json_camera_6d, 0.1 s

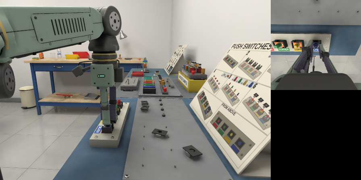R -78 73 481, 0 97 25, -7 25 -97, 17. Base. Camera 246, 0 -97 -25
{"arm": {"position": [-0.078, 0.073, 0.481], "rotation": [0.998, 0.014, -0.064, -0.065, 0.250, -0.966], "gripper": 0.017}, "base": [0.000, 0.000, 0.000]}

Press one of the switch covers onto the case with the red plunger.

{"arm": {"position": [-0.075, 0.062, 0.478], "rotation": [0.998, 0.014, -0.064, -0.066, 0.250, -0.966], "gripper": 0.050}, "base": [0.000, 0.000, 0.000]}
